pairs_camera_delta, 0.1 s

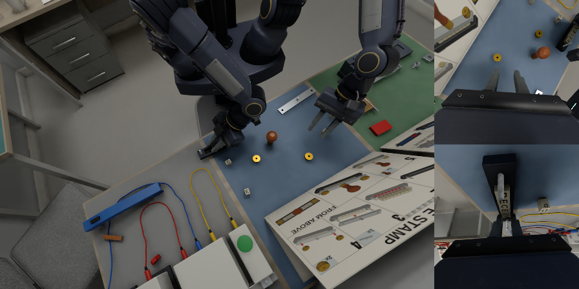R -12 5 732, -50 56 66, 43 82 -37, 17. L 306 -44 642, -24 64 73, -82 -54 20, 32. Camera 705, -12 -38 -92

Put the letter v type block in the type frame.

R: position x=+1 y=+0 z=+0 rotation rx=+0.0 ry=+0.4 rz=-0.2 grip=+15 | L: position x=+0 y=+0 z=+0
